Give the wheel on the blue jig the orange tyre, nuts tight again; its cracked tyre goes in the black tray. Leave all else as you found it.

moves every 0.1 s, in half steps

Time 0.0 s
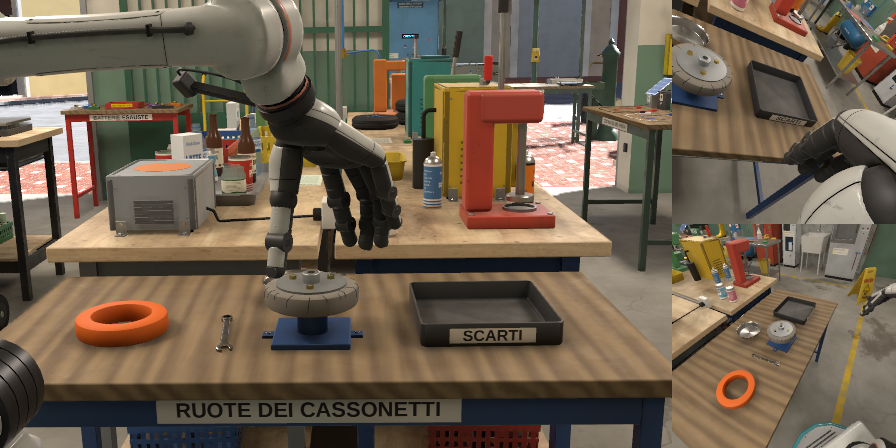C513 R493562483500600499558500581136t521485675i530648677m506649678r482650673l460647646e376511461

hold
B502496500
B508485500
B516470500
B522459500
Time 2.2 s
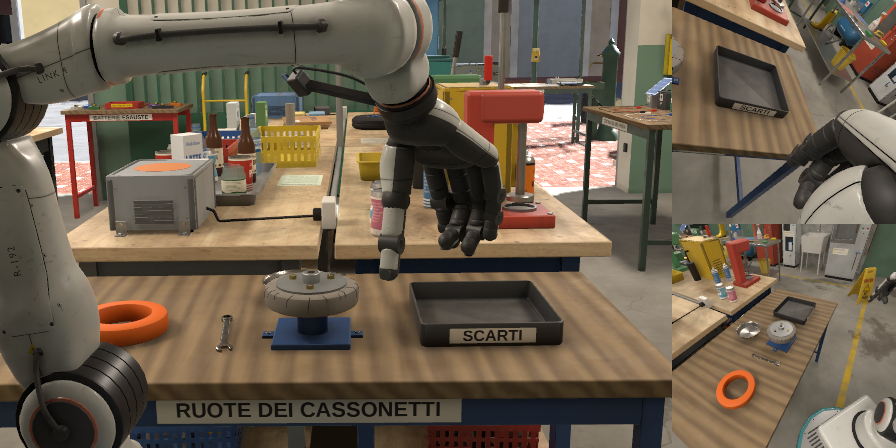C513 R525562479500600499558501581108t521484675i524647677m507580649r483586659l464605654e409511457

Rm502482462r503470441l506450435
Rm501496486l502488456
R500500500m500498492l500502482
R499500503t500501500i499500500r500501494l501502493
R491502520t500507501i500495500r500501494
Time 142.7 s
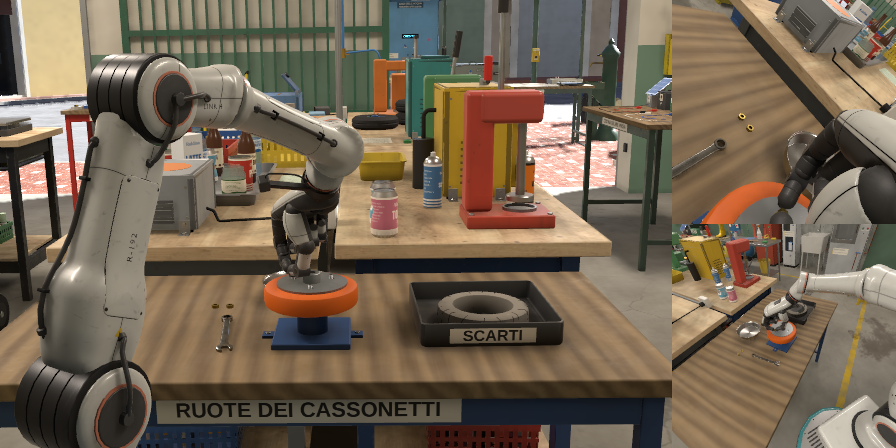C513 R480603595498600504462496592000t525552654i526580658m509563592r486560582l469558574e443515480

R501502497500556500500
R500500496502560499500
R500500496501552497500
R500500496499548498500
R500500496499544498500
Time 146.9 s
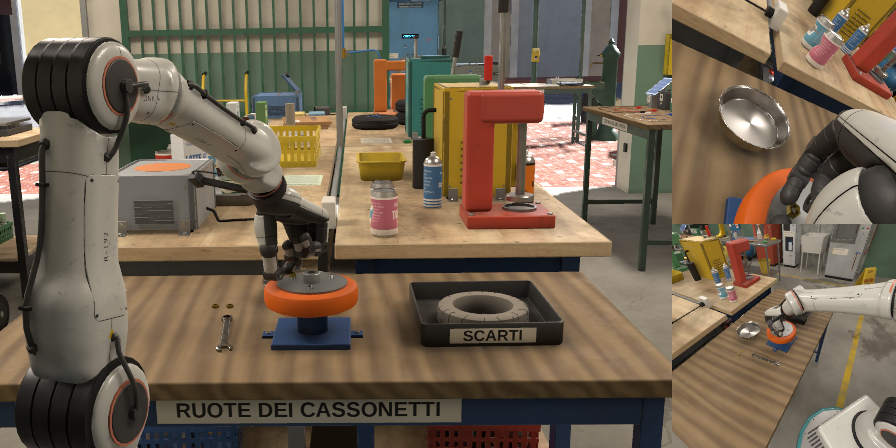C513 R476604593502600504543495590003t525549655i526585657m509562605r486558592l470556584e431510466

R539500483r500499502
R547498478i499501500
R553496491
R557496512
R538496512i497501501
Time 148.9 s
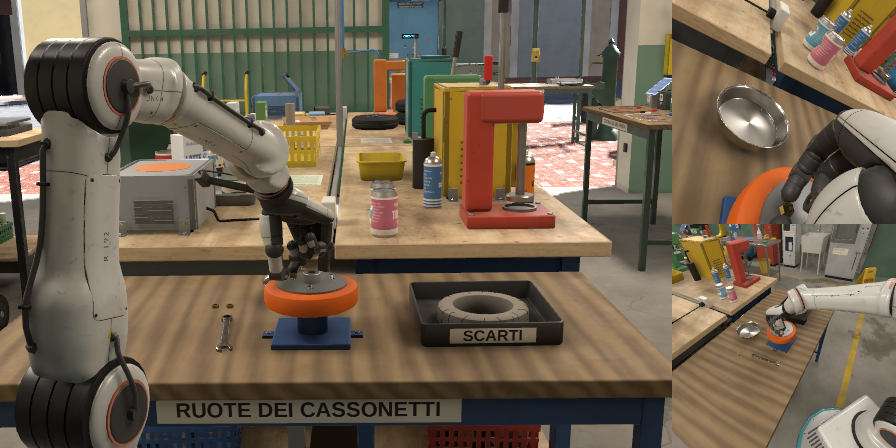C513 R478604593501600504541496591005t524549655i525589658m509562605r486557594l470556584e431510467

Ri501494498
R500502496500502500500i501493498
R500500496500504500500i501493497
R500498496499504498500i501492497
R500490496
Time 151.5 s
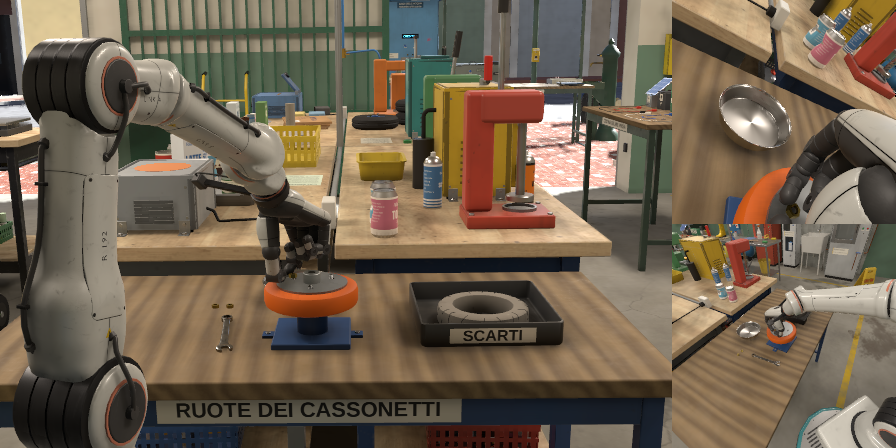C513 R478605594502600504542496591003t525550655i526586657m509562605r486557594l470556584e431510467

R548500482
R538500505
R515498528i500498499
R489498524
R470498512
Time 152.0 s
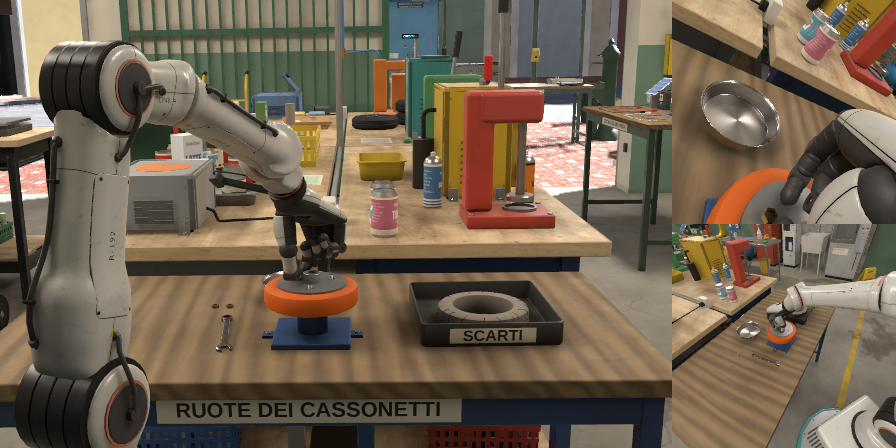C513 R483605596502600503543496590003t520549655i525584657m509562605r486557594l470556584e433511471

R461498513
R459500509t507501500
R468502487t505504499
R485502469
R514498473t500501500
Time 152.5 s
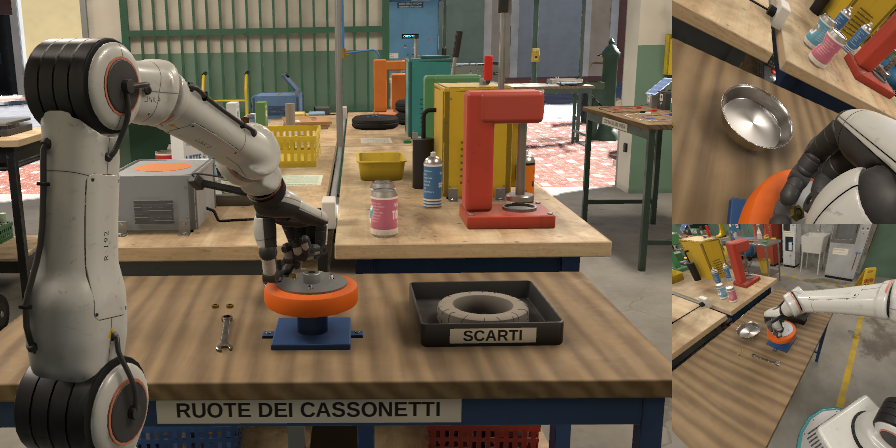C513 R476605594502600504543496590002t526550655i525584657m509562605r486557594l470556584e431510467

R533498482t499500500
R542498481
R547498481i499500500
R540500504i500496499
R515498528
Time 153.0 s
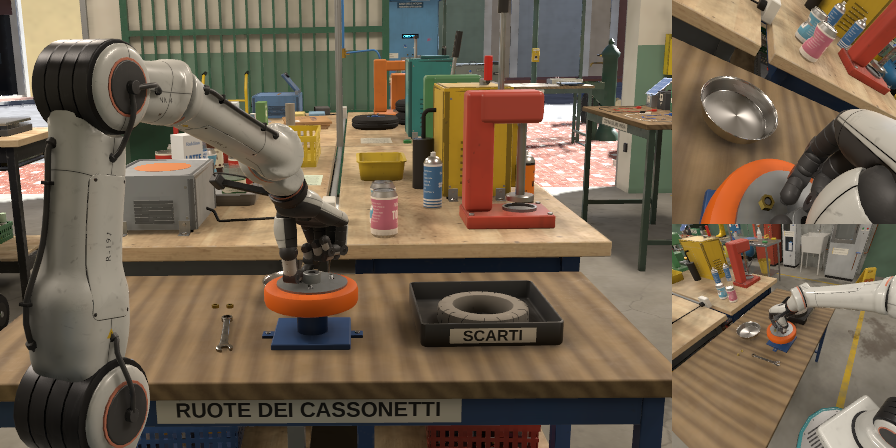C513 R485605592502600504543496590003t525549655i525585657m509562605r486557594l470556584e433511469

R487498525i500499500
R468498513
R461500513
R459500509t506502500
R471502487t504504499
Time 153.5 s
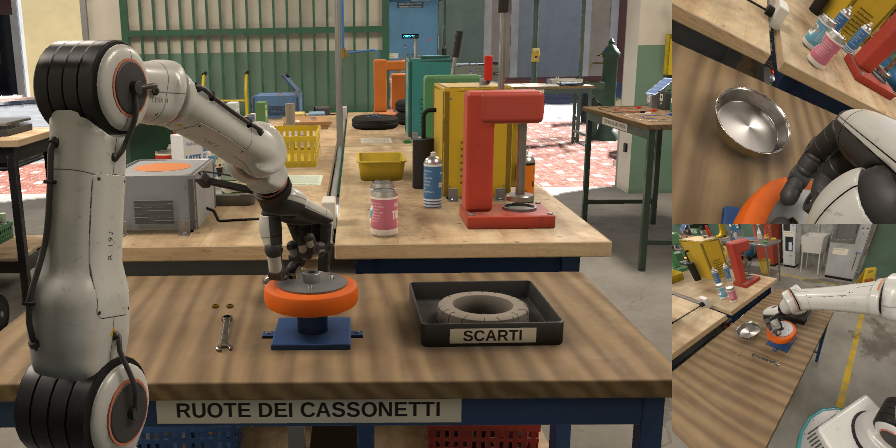C513 R478605597502600504543496590004t524548655i525584657m509562605r486557594l470556584e432511471

R487502468
R514498473
R532498483t499499500
R542500481
R547500481
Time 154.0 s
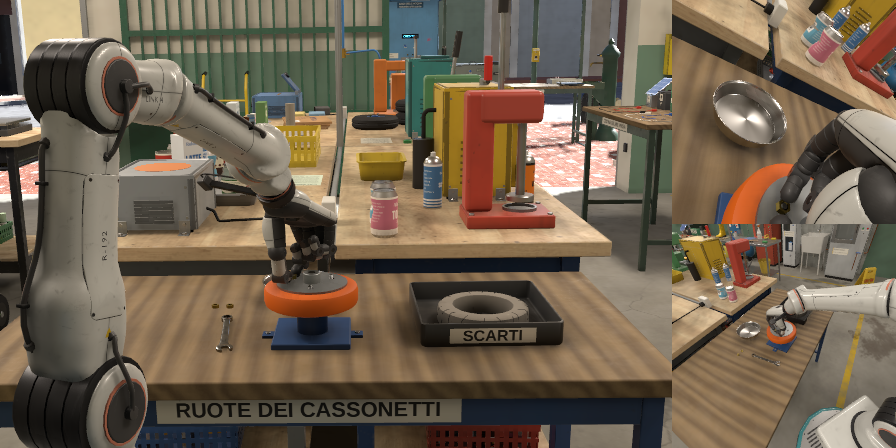C513 R480605593502600504542496591004t525549655i525587658m509562605r486557594l470556584e431510467

R535500504
R515498528
R487498525
R468498513t500501500
R461498513
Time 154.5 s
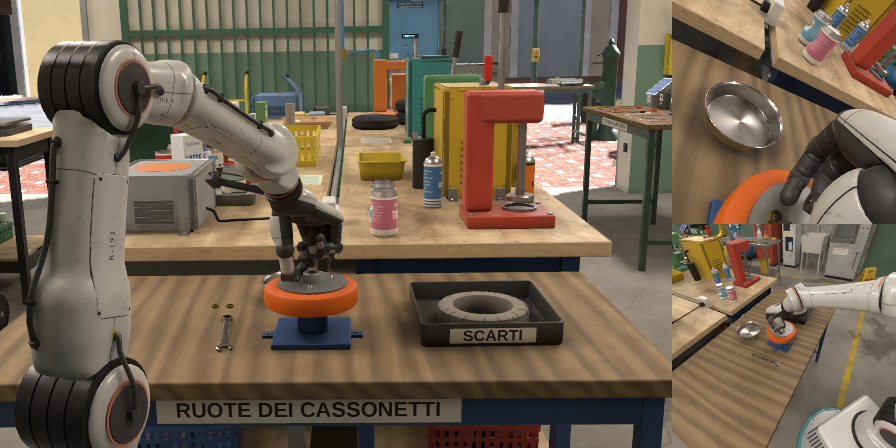C513 R483605596502600503543496590005t519547655i525584657m509562605r486557594l470556584e433511471

R461500510t506503500
R471502487t504505499
R487502468t501502499
R513500471
R532500483
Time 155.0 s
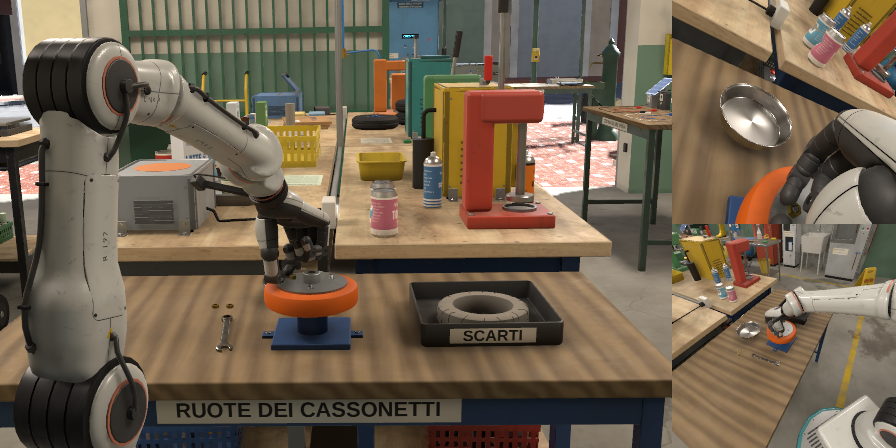C513 R477606594502600504543496590001t525550654i526584656m509562605r486557594l470556584e431510467

R542500481t499499500
R548498479
R549500491i498500500
R520502513i500497499
R487500525
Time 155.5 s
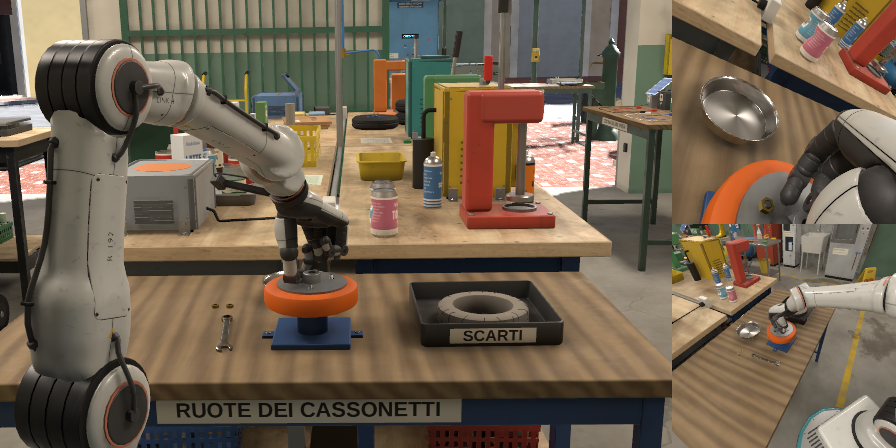C513 R484606594501600504543496590003t524549654i525584656m509562605r486557594l470556584e433511469

R471498521
R467498518
R468500513
R477502493t502503500
R490500476
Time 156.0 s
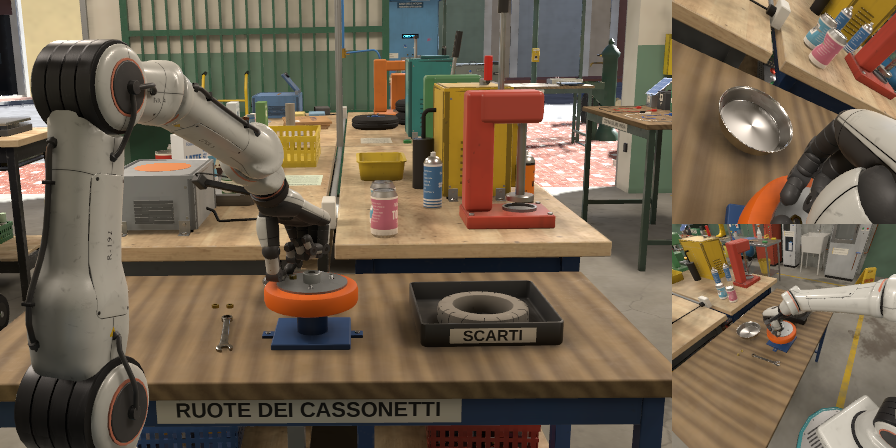C513 R477606597502600504543496590003t524549654i525584657m509562605r486557594l470556584e432511470

R513500471t501501500
R529500475
R538500479
R546500479t500499500
R549500491
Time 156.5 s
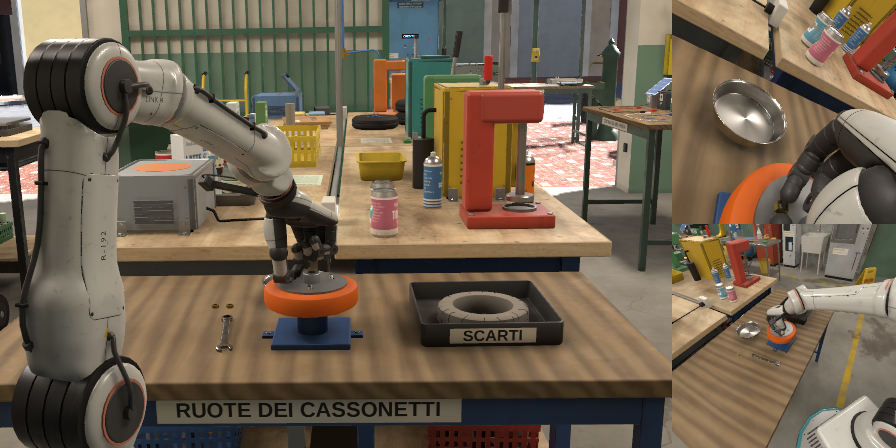C513 R483605592503600503542496591002t525550654i525585657m509562605r486557594l470556584e431510468

R524500509t499499500
R489498524i499499500
R471498521
R467498518
R467500511
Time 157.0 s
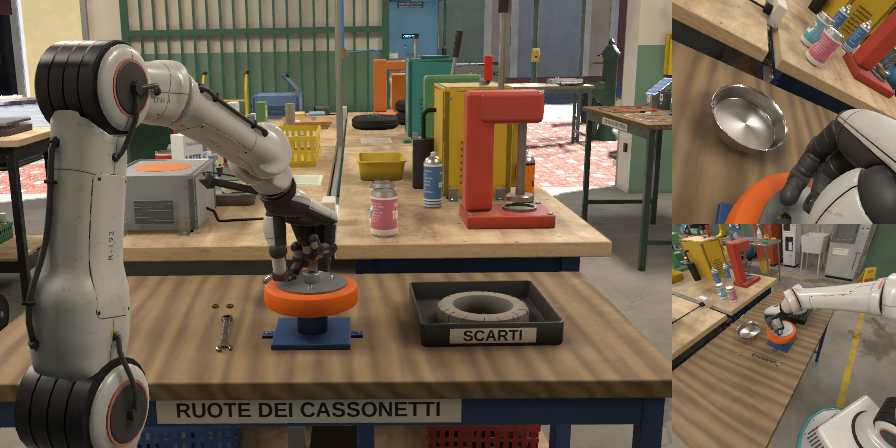C513 R479605597502600504543496590005t523547655i525584657m509562605r486557594l470556584e433511471

R475502494t502503500
R491500478i500501500
R514500473
R529500475t501500500
R537500477i500499500
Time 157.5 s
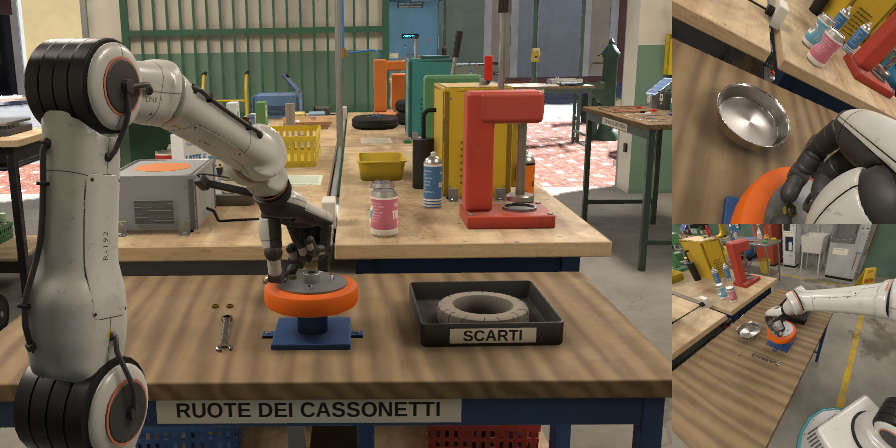C513 R478605594501600504542496591003t525550655i526587657m509562605r486557594l470556584e431510468

R540500478t499499500
R534500486t499499500i499496499
R523500495i499495499
hold
Ri500499500
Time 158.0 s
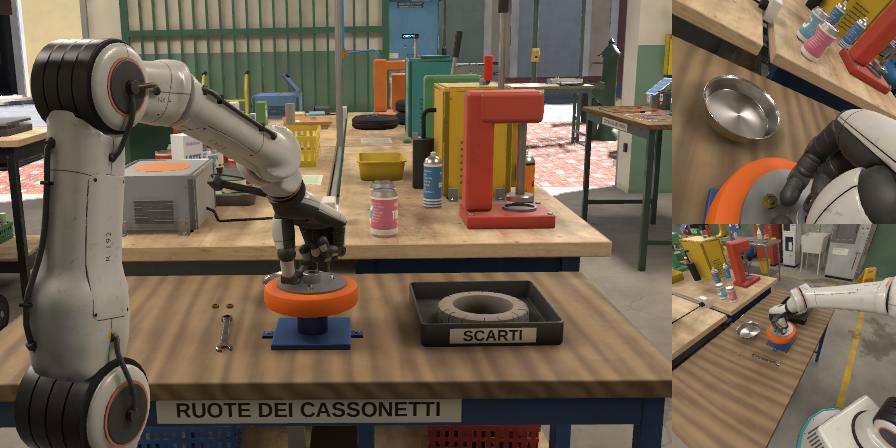C513 R484606592502600504543496590002t524549654i525583656m509562605r486557594l470556584e432510468

R497500499i500501500
hold
hold
R495498503500484500500
R489496509500466500500
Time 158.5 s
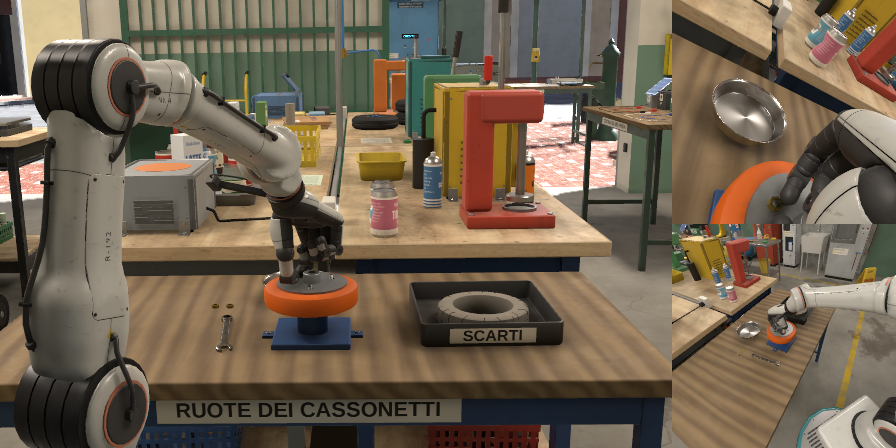C513 R482606593502600503536496593002t524549654i526584656m509562605r486557594l470556584e432511469

R489494509500460500500
R492494505501458502500
R497494502503456501500
R498496501503456501500
R501496502501462502500
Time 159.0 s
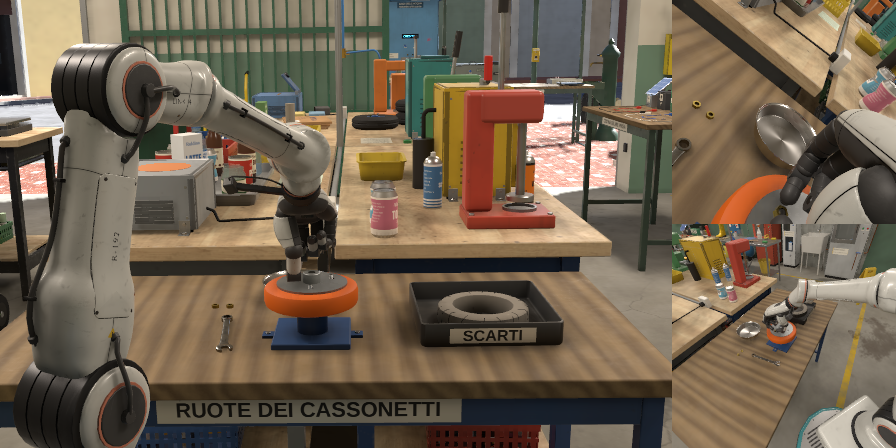C513 R480605595501600504497496600002t524549654i526584656m509562605r486557594l470556584e436512473

R500498500501472502500
R499496498501486502500
R501496497
hold
hold
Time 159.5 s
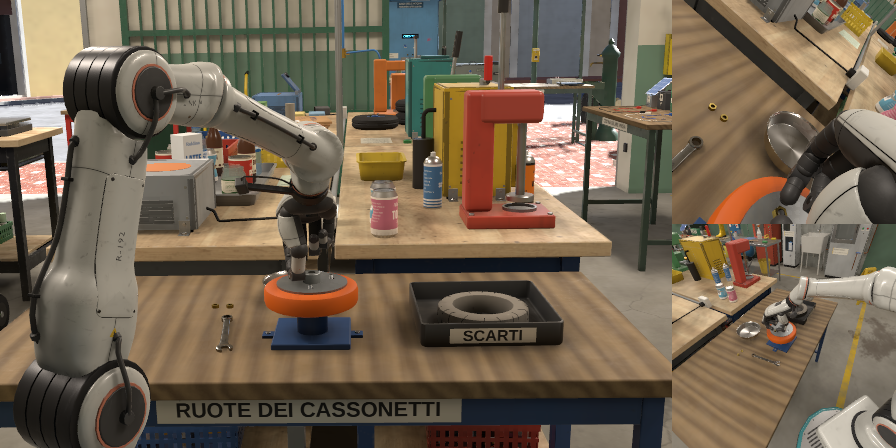C513 R481605595500600504487496599003t524549654i526584656m509562605r486557594l470556584e438512475

R499500498t500504500i500496500
R499502498t500505500
Ri500495500
R501500497500504500500t500499500i500495500
R501500497500520500500i500499500
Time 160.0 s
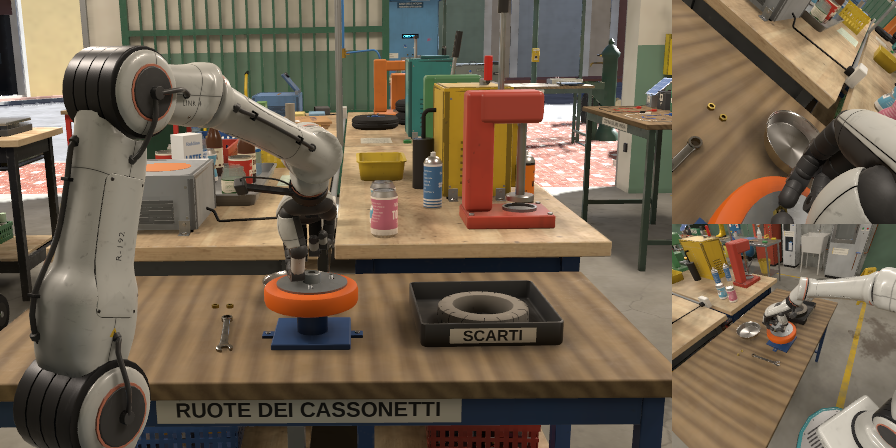C513 R481605595500600504490496599000t524552655i526580657m509562605r486557594l470556584e438512475

R500502496500538500500t501507496i501493496m500500498r500500498l500500498
R499500494500546500500t502516492i503486491m500499495r500500496l500500496
R499500494500544500500t502516492i503484491r500500496l501500496
R500500496500540500500t504517492i504483490m500500495r500500496l501501496
R500500496499538498500i504482490m500500495r500500496l501501497
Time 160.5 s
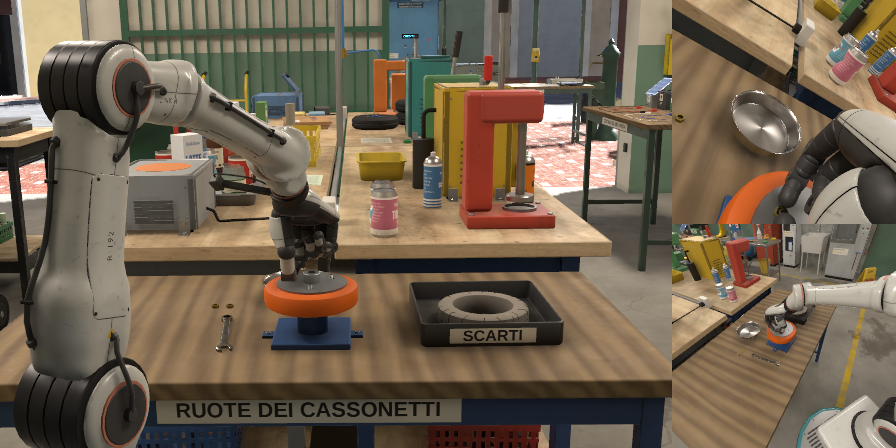C513 R481605595500600504529496596000t523553654i529581657m509561599r486557589l470556579e434511470

R500500496499538498500t505518491i503481489r500500496l500501497
R493500497499538498500t503519490m500500496r500501496l500501497
R494500499499536498500t504519490i496481488m500500496r500501496l500501497
R496500498499522498500
Rt508520489i498479487m500501497r499501497l500501497
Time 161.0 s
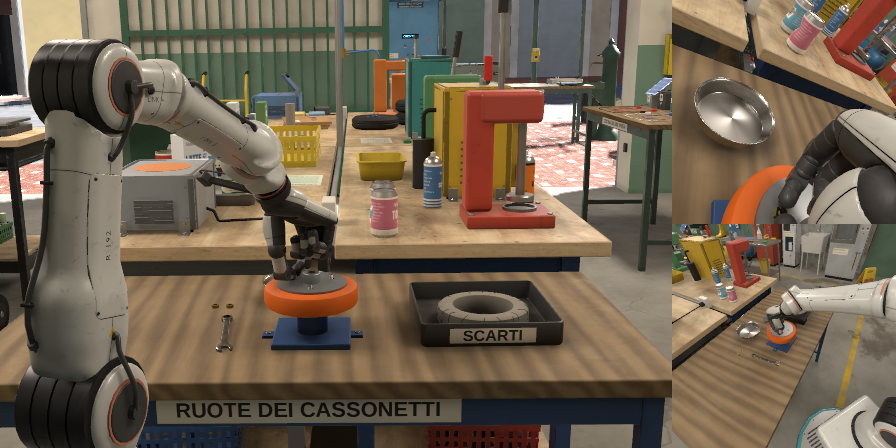C513 R481605594502600503554496584000t521553655i526580657m509561593r486558583l470558575e431511469

hold
R498502497500500500500t508522488i504480488m500502498r499501497l500501498
hold
Rm500501498r500502498
Rt505517491i502484491
Rt501506497i500494497m500499500r500500501
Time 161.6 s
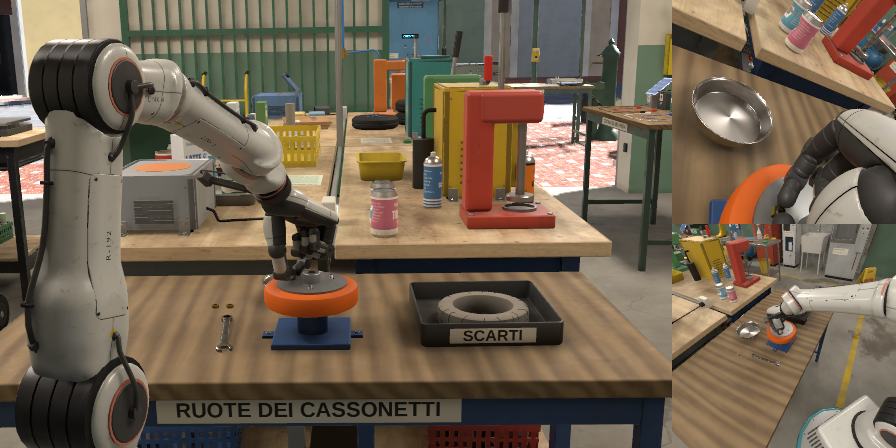C513 R481605594502600504554496584000t522553655i527580657m509564589r486560580l469559573e431511469

R494500499t500499500i499500500r500499501
R496498498t500498500i500501500m500500501
Rt500497500i500502500
R499498498t500496500i500503500
R502498496500498500500i500504500
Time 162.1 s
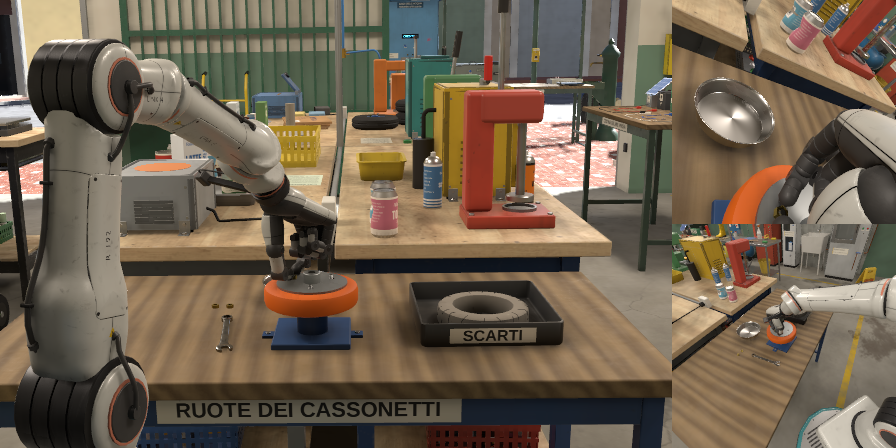C513 R480605594502600503554496584003t522549655i526583657m509563590r486559581l469559573e431511469

R511500491500486500500t501498500i500502500m500499504r500499503l500499502
R519502486500476500500t501499500m500499508r500500505l501496504
R517500489501482502500t501500500i499500500m500498510r500499505l501497507
Rt501500500m499500509r500499509l501499504
Rm499500507l500500503
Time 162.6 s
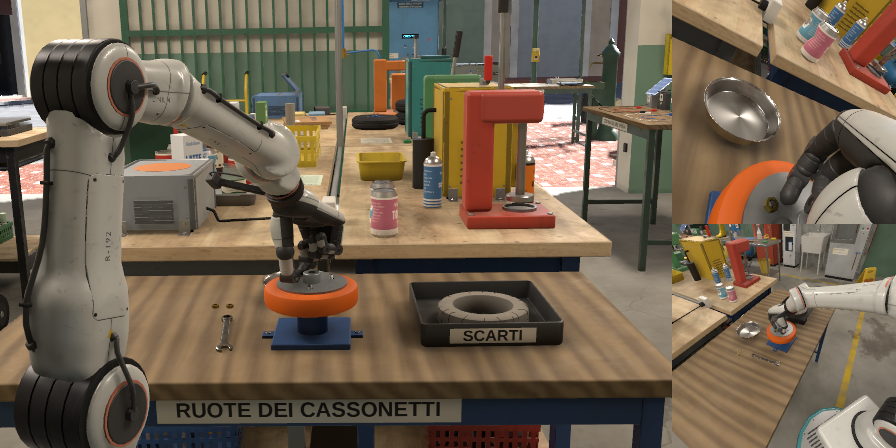C513 R483605593501600504543496590004t523548655i525585657m509562602r486557589l470556579e432510468

R499498498502500499500m500500503r500499506l500500502
Rm500500503l500500502
Rt501501500l501500502
R501494497t501500500r500500501l501500502
R501474497l500500503
